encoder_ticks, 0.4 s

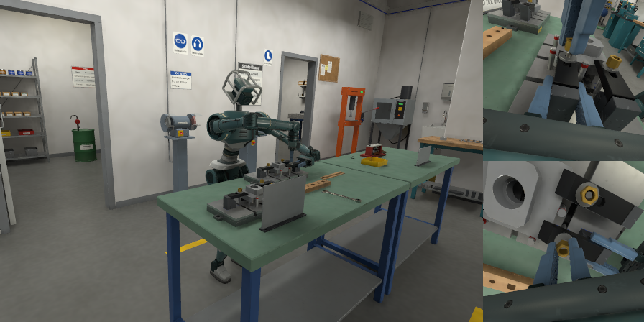R joints 102 8 -101 81 -76 83 -139, 467 22 120, -1 0 -100, -51 86 0, 16. L joints 48 42 -57 82 -42 65 -87, 474 76 75, -12 -97 -21, -99 12 0, 30. Torso joints 404. Base. Camera 1372 -1460 502, -65 73 -23, 74 67 3
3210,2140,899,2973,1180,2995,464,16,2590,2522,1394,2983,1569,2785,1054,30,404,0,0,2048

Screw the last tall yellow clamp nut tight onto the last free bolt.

3205,2140,896,2975,1174,2989,466,0,2590,2523,1394,2984,1569,2783,1055,0,404,0,0,2048
